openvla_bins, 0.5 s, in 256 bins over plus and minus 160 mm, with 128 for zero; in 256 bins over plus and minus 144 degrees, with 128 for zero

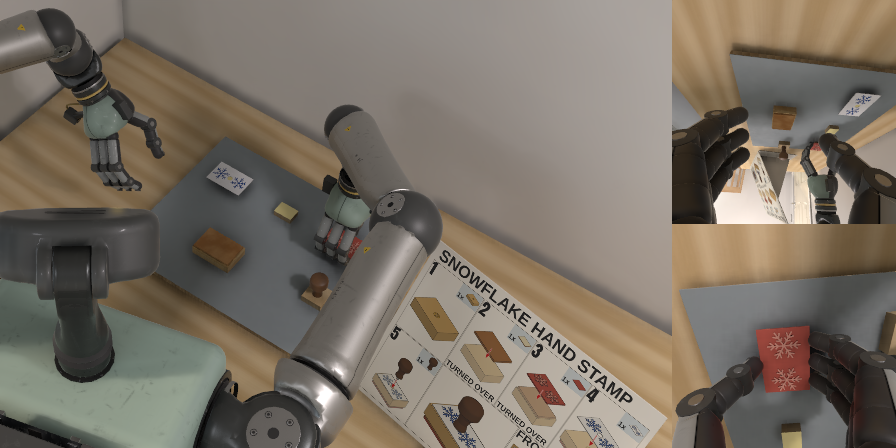R 16 28 1989, -11 62 77, -53 62 -58, 44, tips 0 -30 145, 23 32 146, 0 32 146, -23 31 147. L -331 -98 1900, 41 75 51, 49 -66 57, 69, tips 0 44 145, 23 -43 146, 0 -42 147, -23 -42 147. Base. Camera 1603, 10 -62 -78

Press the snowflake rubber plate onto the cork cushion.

104 111 100 128 128 128 56 128 132 127 128 126 128 128 125 128 128 126 128 128 128 128 128 128 128 138 128 128 128 128 128 128 128 128 128 128 128 128 128 128 128
